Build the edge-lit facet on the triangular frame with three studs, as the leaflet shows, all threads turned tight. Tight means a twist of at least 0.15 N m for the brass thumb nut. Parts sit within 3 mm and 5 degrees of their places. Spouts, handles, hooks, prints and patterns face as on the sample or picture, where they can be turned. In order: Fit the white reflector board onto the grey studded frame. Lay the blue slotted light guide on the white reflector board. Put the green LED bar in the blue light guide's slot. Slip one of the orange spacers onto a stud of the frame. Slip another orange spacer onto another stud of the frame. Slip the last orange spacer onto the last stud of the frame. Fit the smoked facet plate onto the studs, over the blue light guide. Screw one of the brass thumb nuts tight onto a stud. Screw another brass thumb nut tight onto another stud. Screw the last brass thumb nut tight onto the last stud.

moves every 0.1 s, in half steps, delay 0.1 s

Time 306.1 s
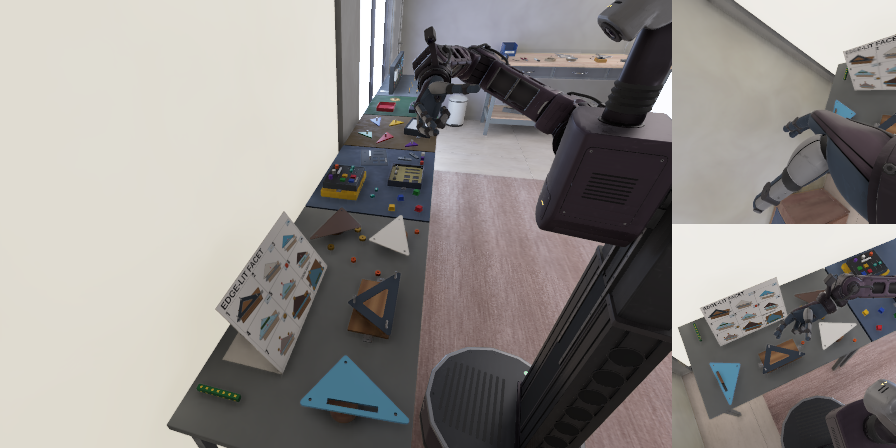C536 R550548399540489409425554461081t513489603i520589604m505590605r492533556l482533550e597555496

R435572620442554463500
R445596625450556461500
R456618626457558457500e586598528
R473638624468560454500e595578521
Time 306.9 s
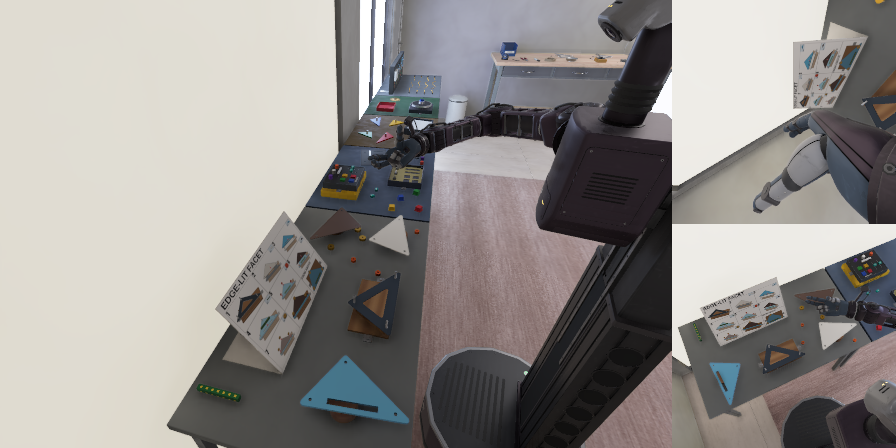C536 R531589450448441438436575482081t513489603i520589604m505590605r492533556l482533550e629596509

R563658575499540445500e587508499
R574648563502534445500e581498498
R582632551505528448500
R585616540503522452500
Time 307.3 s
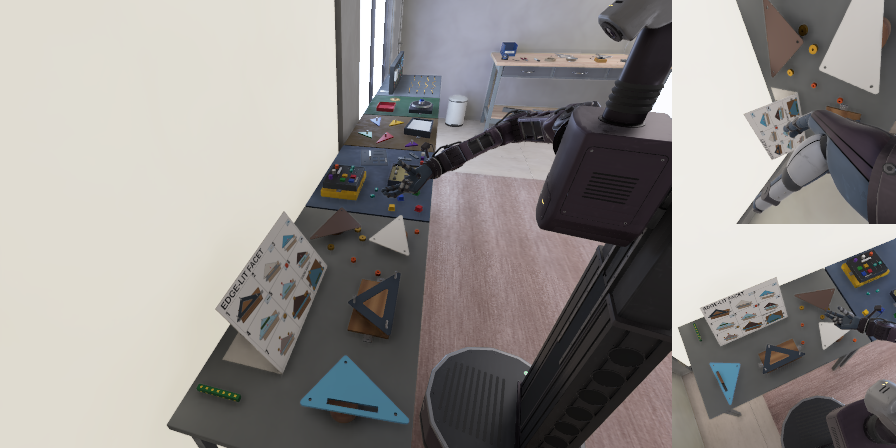C536 R542622468414468460466594496081t513489603i520589604m505590605r492533556l482533550e648600509

R584600533504518456500e553480496
R578584525505514461500e544482496
R568568517505510466500e534482497
R557552511503508473500e526482499
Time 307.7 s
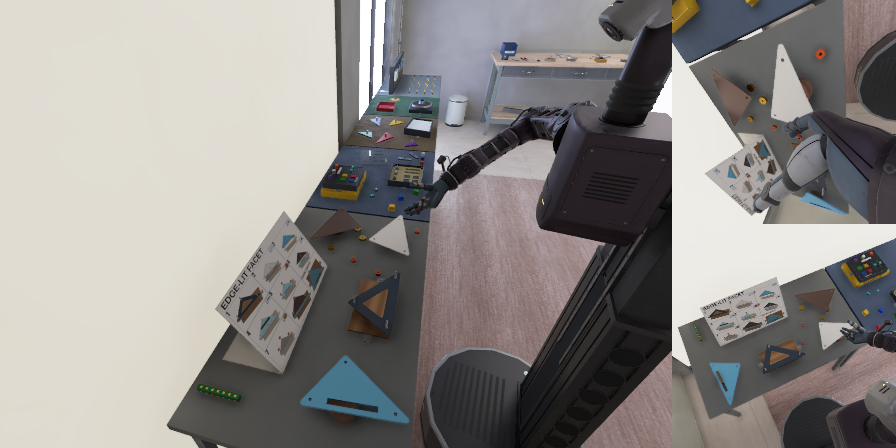C536 R559644476404497472497600501081t513489603i520589604m505590605r492533556l482533550e659597508

R543538507503506479500e518484500
R530524503502502485500e513488499
R514512501e507492499
Re503494500
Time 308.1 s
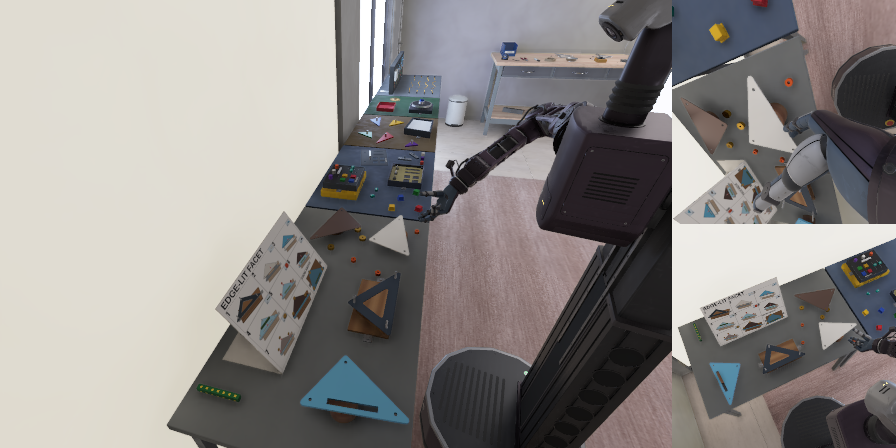C536 R569653478404513476512599503081t513489603i520589604m505590605r492533556l482533550e663595508

hold
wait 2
R499502498
R497504497
hold
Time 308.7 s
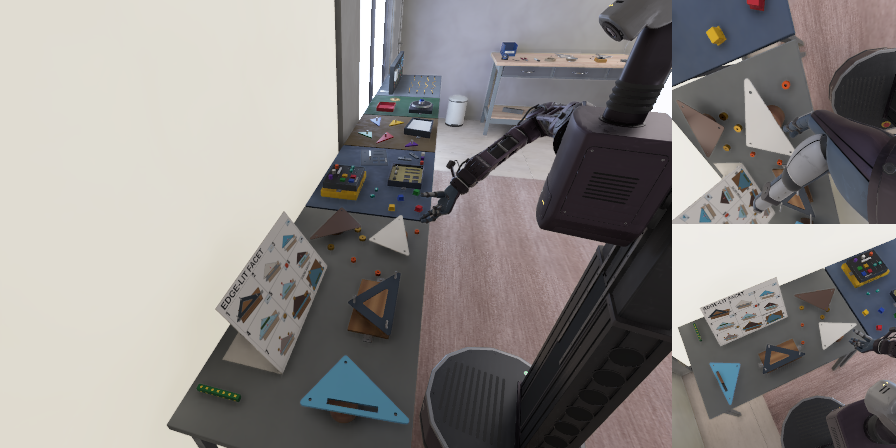C536 R569653479404514476513599503081t513489603i520589604m505590605r492533556l482533550e663595508

hold
hold
R497516497500502500500t500511501i500485501m500488500
R495532497t500512501
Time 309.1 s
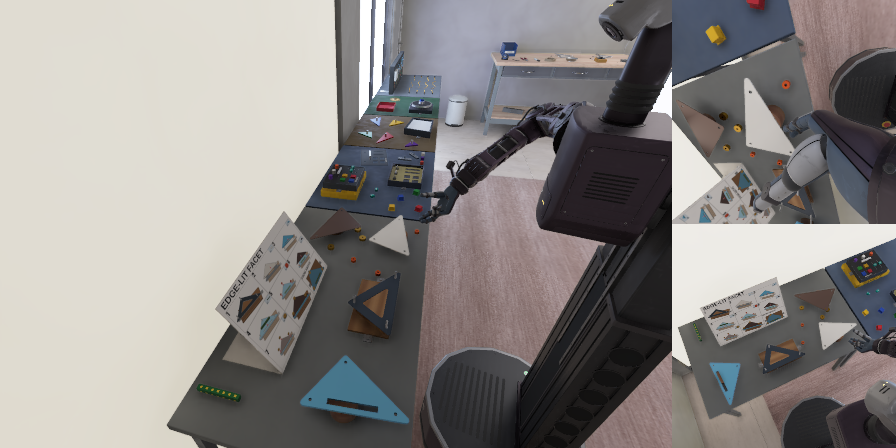C536 R569653478404514476513599503081t513489603i520589604m505590605r492533556l482533550e663595508

R492552497t500513501i500488500m500488500
R490564495t500512500i500490500m500488500
R493556495t500512500i500488500m500488500
R496538495t500512500i500488500m500488500
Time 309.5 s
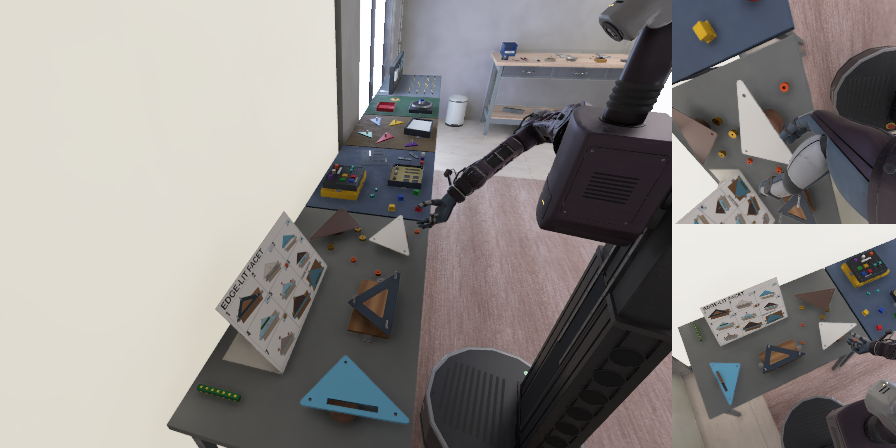C536 R568662478404513476513599503057t513504605i520572605m505575605r492533556l482533550e661602506

R497518497t500511500i500488500m500488500
Rt500510500i500494500m500488500
Rt500509500i500494500m500495500
Rt500504500m500495500
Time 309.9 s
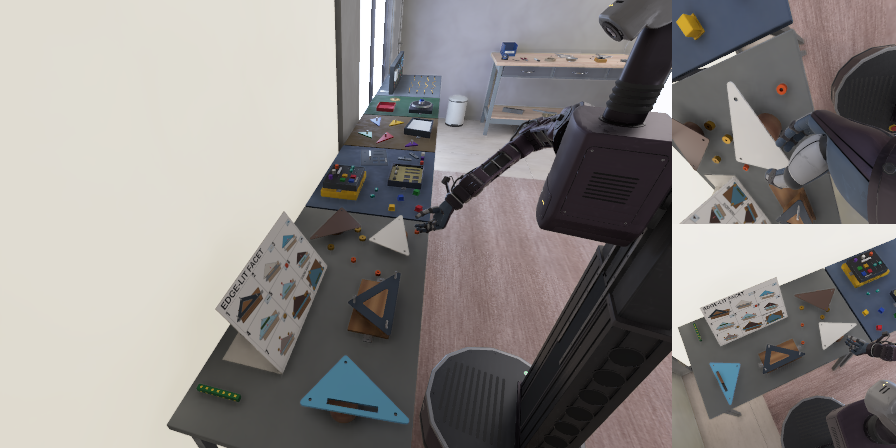C536 R567667478404513476513599503028t513518605i520558606m505559606r492533556l482533550e659605505

Ri500499500m500499500
Rt501508498i500495499m500494498r500500499l500500499
Rt500501500i500499500m500499500
Rt501509498i500495499m500495499
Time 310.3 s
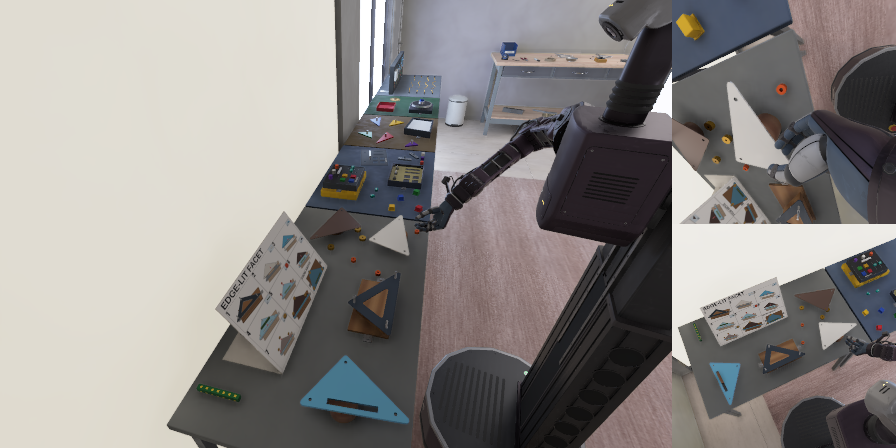C536 R567667478404514476513599503018t513524604i520554605m505555605r492533556l482533550e659605505

Rt499498500i500501500m500501500
Rm500501500l500500501
Rt499496501
R499504493
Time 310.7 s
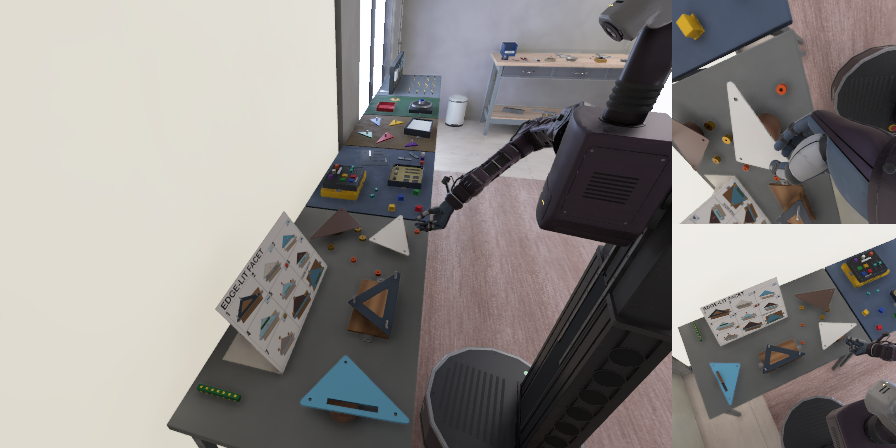C536 R567667478404514476513599503014t513526604i520553605m505553605r492533555l482533550e659605505

R497506481i500501500
R492514467501500502500
R487524455500500503500
R484538458500500503500
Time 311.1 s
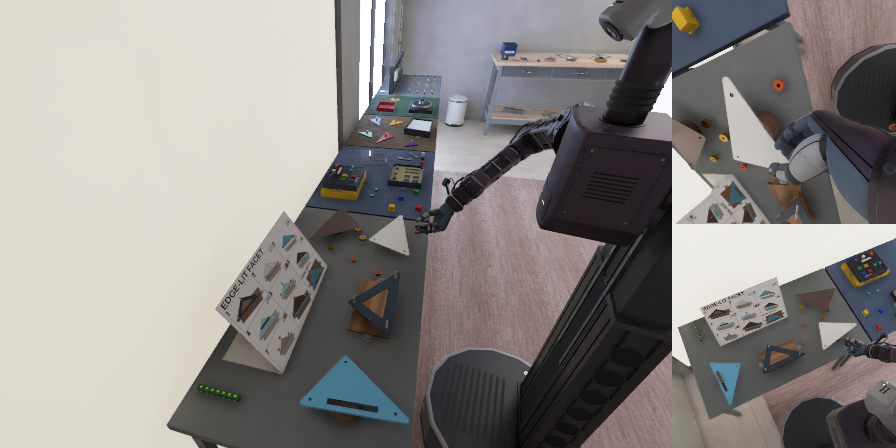C536 R566668474404513476513599503017t512524604i520554605m505554605r492533555l482533550e659608504

R482548473
R481550487
R476542491
R475528493
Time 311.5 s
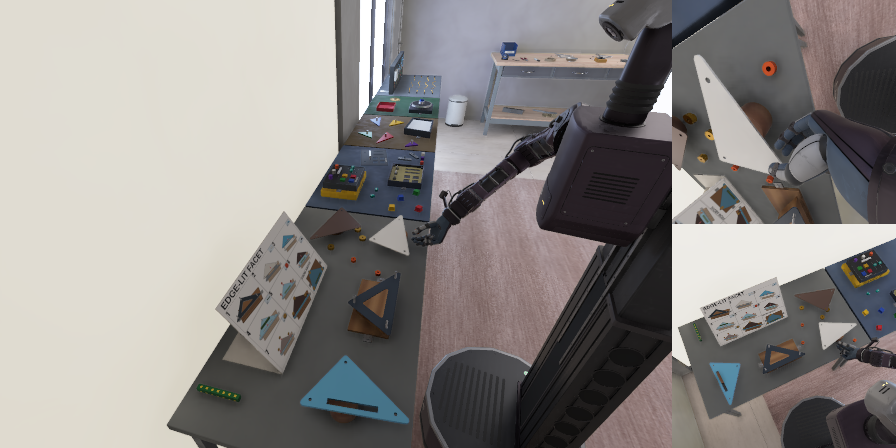C536 R563677469404512476511599503017t512524604i520554605m505554605r492533555l482533550e656617499

R472516492
R475508493
R478502493
R486502496
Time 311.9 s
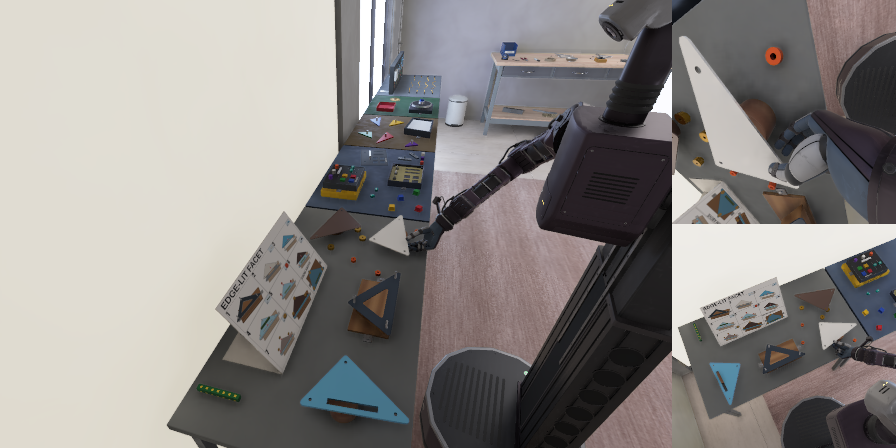C536 R558680467404512476511599503017t512524604i520554605m505554605r492533555l482533550e651621497

hold
hold
R500502497
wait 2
Rt500505500i500496500m500496500
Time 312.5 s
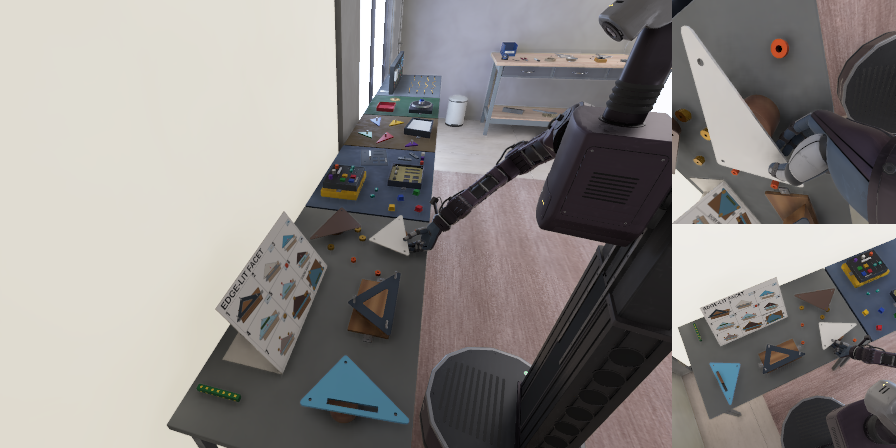C536 R556680467404512476512599503017t512524604i520554605m505554605r492533555l482533550e649622497

R502502499
Rt500505500i500496500m500496500
Rt500505500i500495500m500496500
Rt500505500m500496500
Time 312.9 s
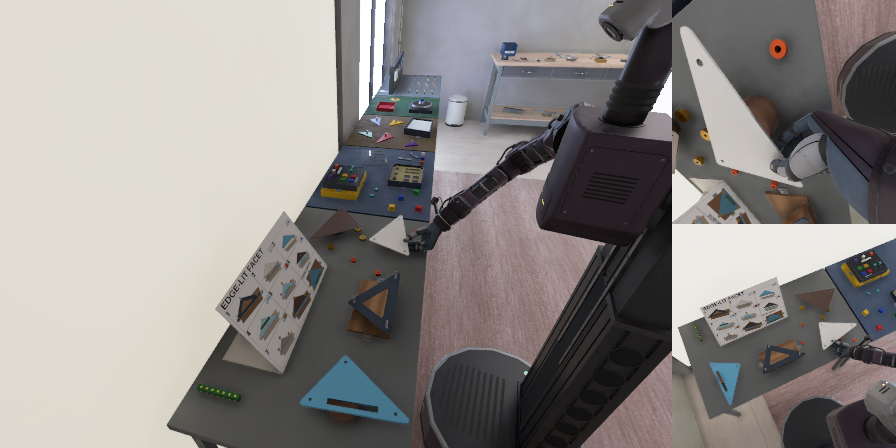C536 R556680467404512476512599503008t512529605i520550605m505550605r492533555l482533550e650622497

Rt500505500i500495500m500495500
Rt500505500i500495500m500495500
R502502499t500500499i500495500m501500500
Rt502517493i498493497m499493496l500500499
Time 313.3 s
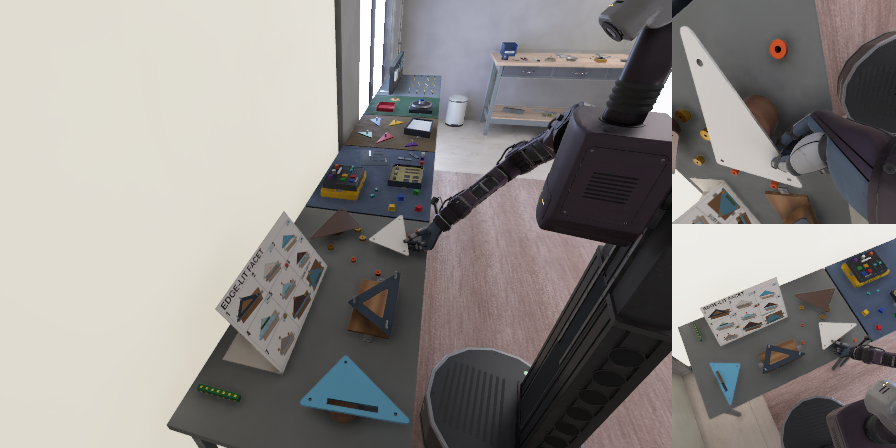C536 R556680467404512476512599503000t512532605i520546606m505545606r492533555l482533550e650622497

Rt505532482i496486492m498486491r500500498l501500498
R506502498t507541471i495481488m498481487
R513502497t507539472r500500497l501500498
R521502497t507538473i497480488m497481487l500500498
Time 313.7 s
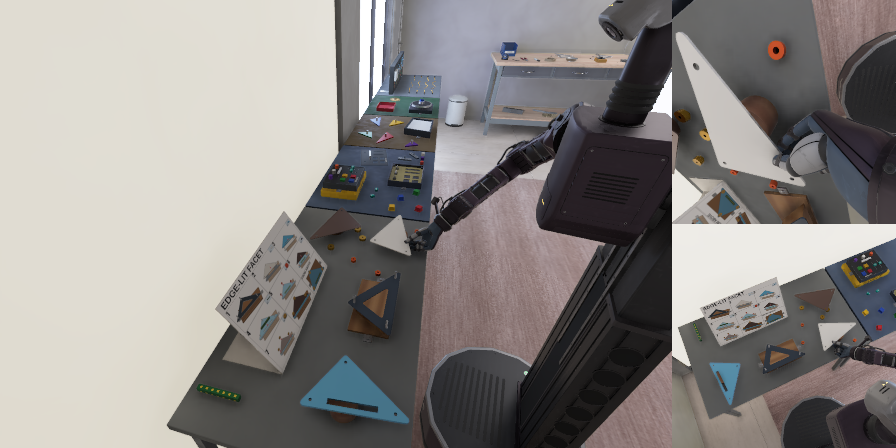C536 R557680467404512476512599503000t512536604i519545605m506545605r492533553l483533549e650622497

R524500497r500500498l500500498
R524500497i496480489m498480487r500500498l500500498
R519502497
R511502498t507537474r500500498l500500498
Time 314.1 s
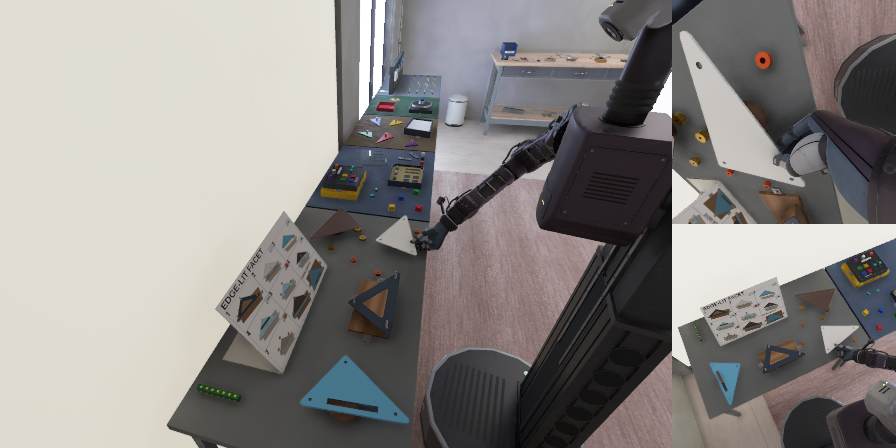C536 R562680467404512476512599503000t512536603i519545605m505545605r492533551l483533546e654620497

hold
hold
Rr499501498l500501499
hold
Rt503521490i498489495m499489494r500500499
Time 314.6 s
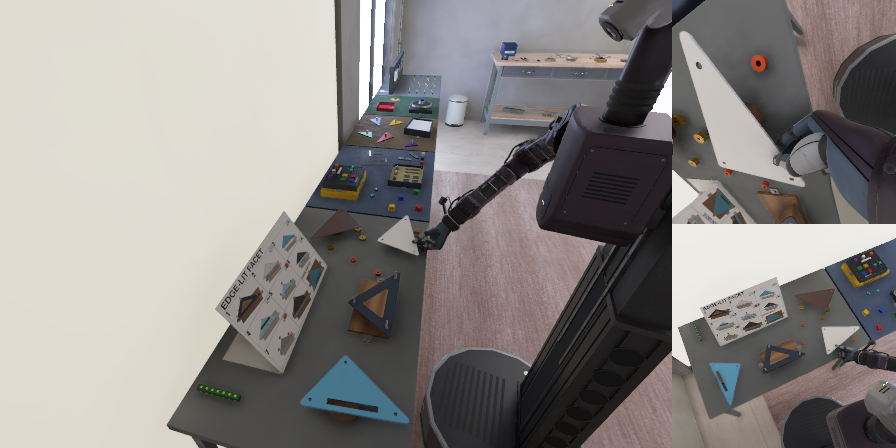C536 R563680466404512476512599503000t512536603i519545605m505545605r492533549l482533544e655620497

Rt500501500i500499500m500499500r501499501l500499501
R498502501t500498500i500502500m500502500
Rt500497500i500504500m500504500
R500502503t500493499i500507499m500507499r500500501l500500501
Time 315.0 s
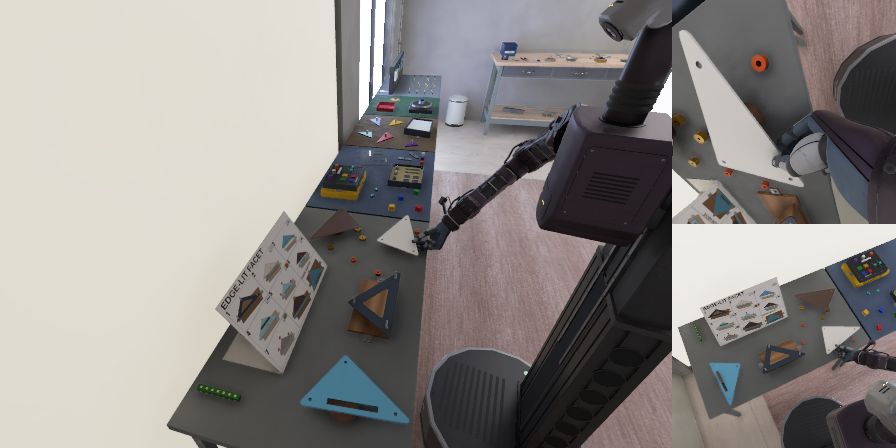C536 R563680467404512476512599503000t512534604i519547605m506546605r492533549l482533545e655620497

R501502510t500491500i500507500m499507500r499500503l500500502
R501502520t500494500i500504500m499504500l500500503
R501504526t500497501r499501504
R502504530r500501503
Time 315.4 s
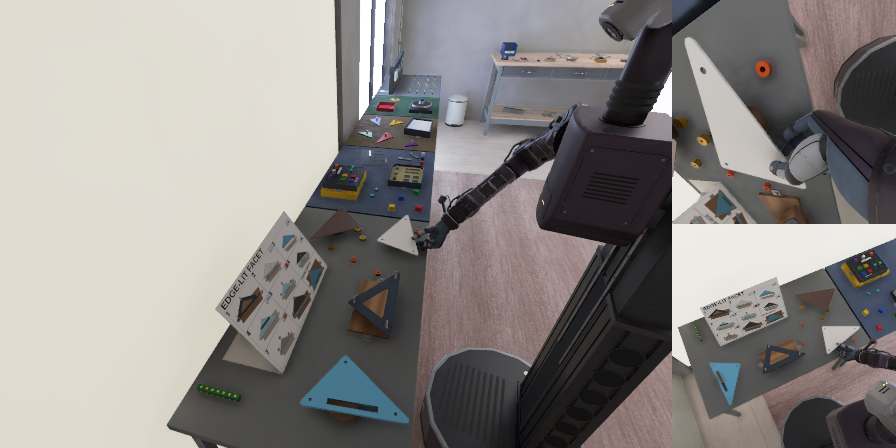C536 R563680469404512476512599503015t512526604i519554605m505554605r492533551l482533547e655619498

R501504531r500501503l501500501
R502502527r500500502l501500501
R503502524l500500502
R502502517
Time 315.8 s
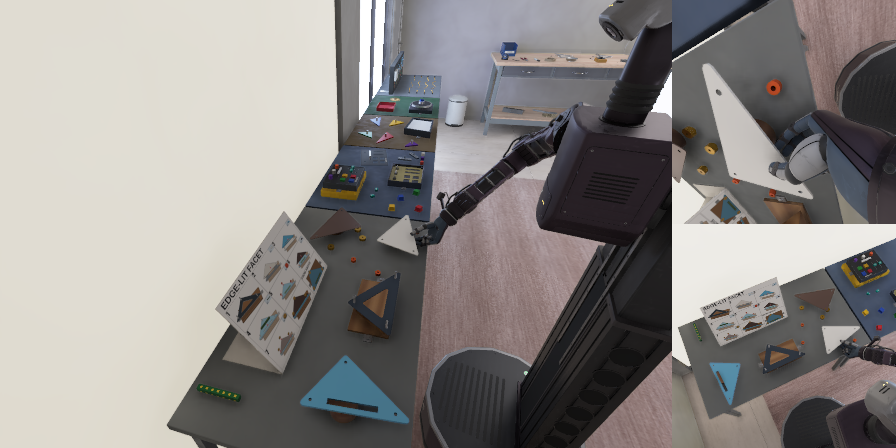C536 R564680475404512476512599503016t512525605i519554605m505553605r492534555l482533549e655616500

R500502506498500501500
hold
R499502498
hold
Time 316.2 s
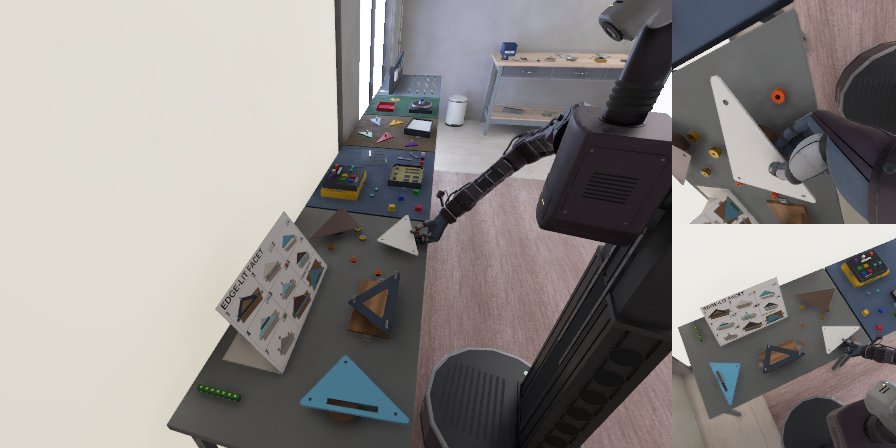C536 R564680477404511476511599502016t512525605i519554605m505553605r492534555l482533550e655614501

Rm501500501
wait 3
R498502501501498502500
R497502503501496502500
R495502504500494500500
hold
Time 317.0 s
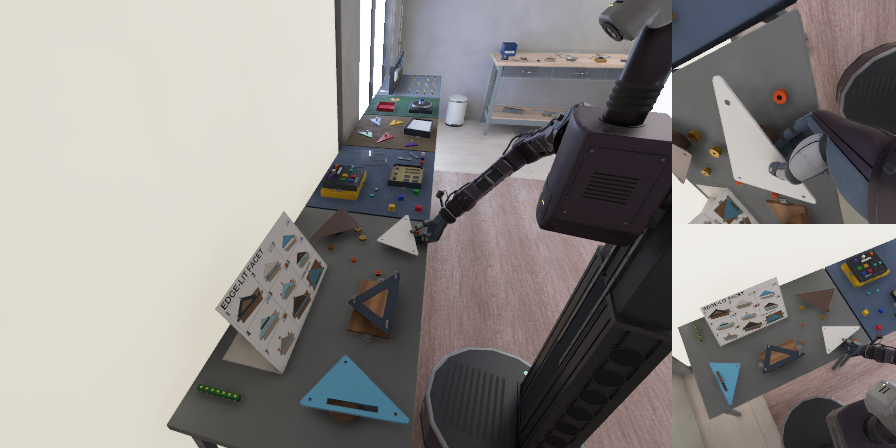C536 R564680478404511475510599503016t512525605i519554605m506553606r492534555l482533550e655614501

hold
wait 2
R499502498t500506500i501496501m500494500
hold
Rt500506500i500495500m499493499
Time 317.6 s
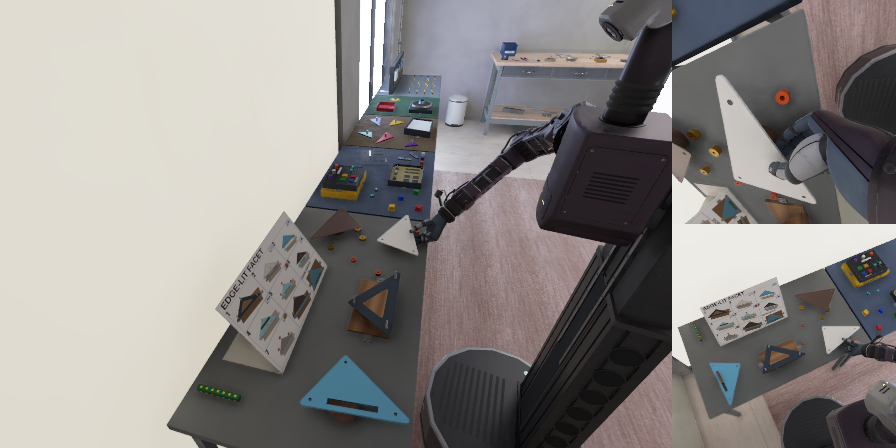C536 R563680478404511473511599503014t512526605i520553605m506552606r492534555l482533550e653613502

Rt500506499i500493499m499493499
Rt500505500i500493500
Rt500502500i500494500m500499500
Rt501509497i499497498m500496497
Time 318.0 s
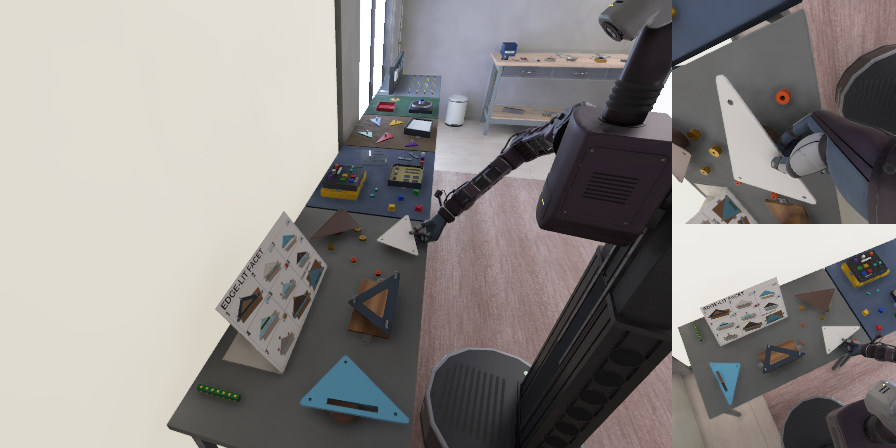C536 R563680478404511473511599503001t512532605i520546606m505545606r492534555l482533550e653613502

Rt503525487i497490494m499488492r500500498l501501498
Rt506538475i495483489m498481487
Rt507539473i495481489m497480487r500500497
R500494497i495480489m496479486l500500498
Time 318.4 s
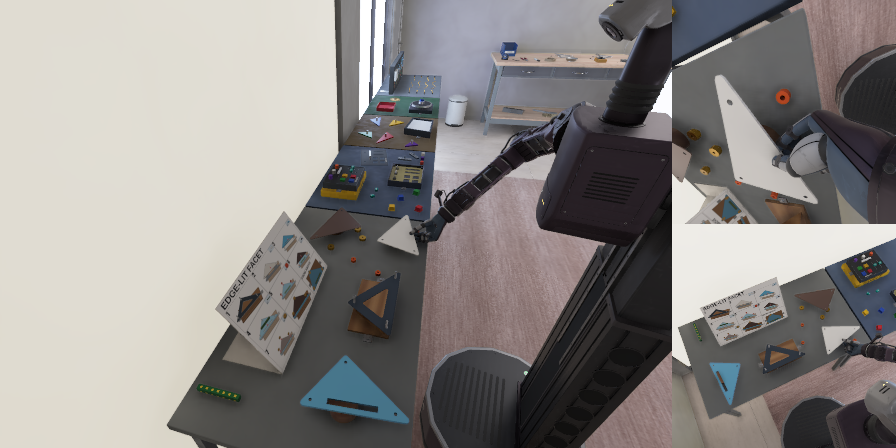C536 R563680478404511473511599503000t513535604i520544605m507544605r492534554l482533549e653613502

R500478497r500500498
R499452498r500500498l500500498
R499428498502500499500r500500498l500500498
R499414498
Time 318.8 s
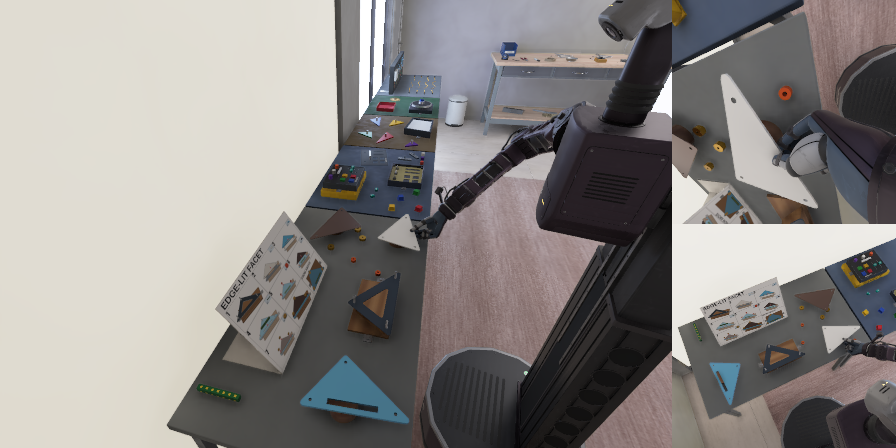C536 R563675478404511473511599503000t513535604i519545605m506544605r492533552l482533547e654610504

R500414497r500500498l500501498
R500428497
R500450497
R499472498r500501499l500501499
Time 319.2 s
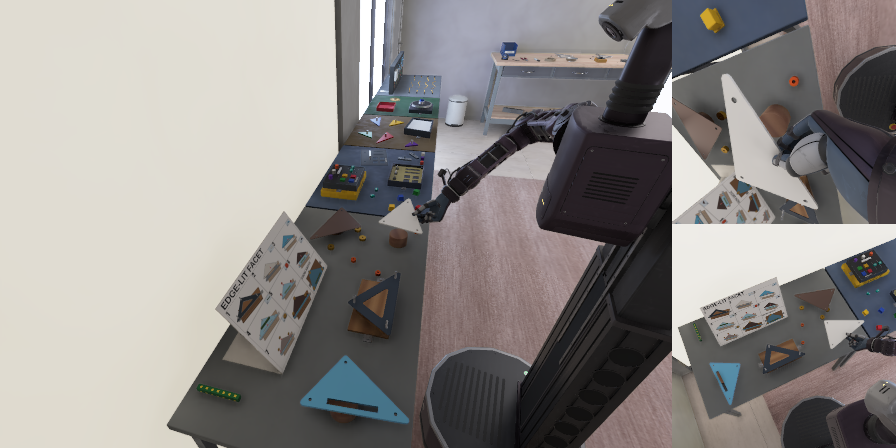C536 R563659478404512474512599504000t513535604i519545605m506544605r492533549l482534544e656599508

hold
hold
Rt506537474r500501499l500500499
hold
hold
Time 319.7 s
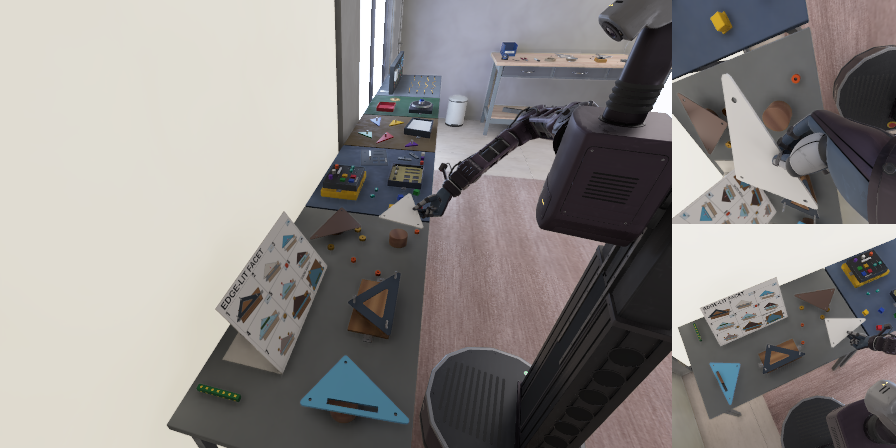C536 R563655478404512473511599503000t513535604i519545605m506544605r492535548l482535543e657597508

B498506500
Rr499501499 B494517500
B490530500
B487541501
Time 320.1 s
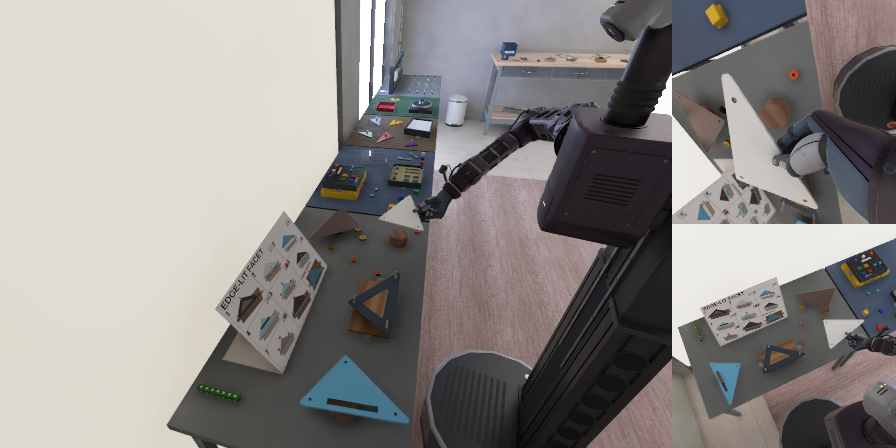C536 R563655474404512473511599503000t513535604i519545605m506544605r491536547l481535543e656597505

R501498492502500499500 B484549501
B482556501
B481558500
B480560500
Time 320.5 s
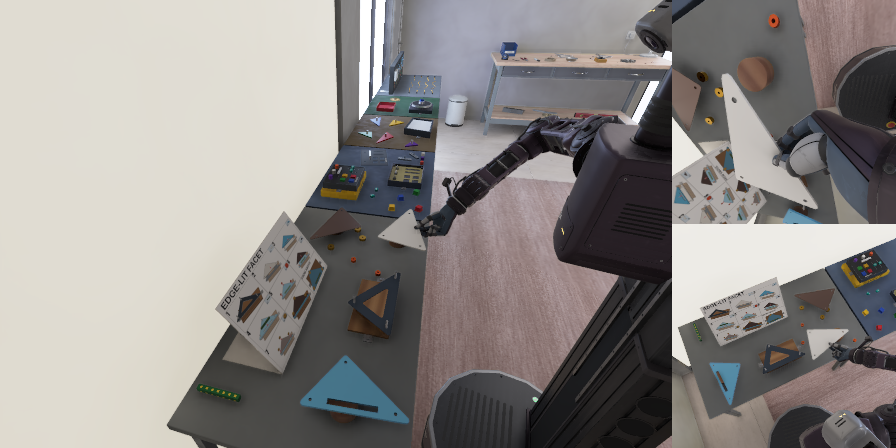C536 R559655448405512473512599504000t513535604i519545605m506544605r491536547l481535543e653597484

B481558500
B483554501
B486546501
B488537500
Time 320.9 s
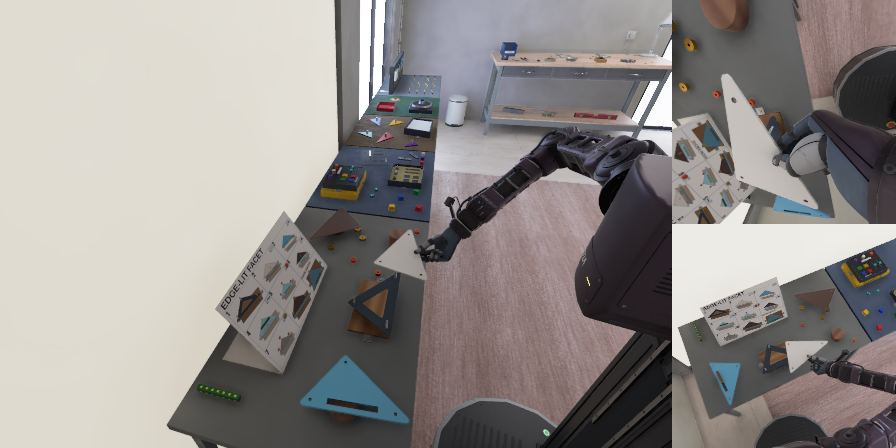C536 R554655422405513473512599504000t513535604i519545605m506544605r491536547l481535543e650595457

B491527500
B495515501
hold
hold
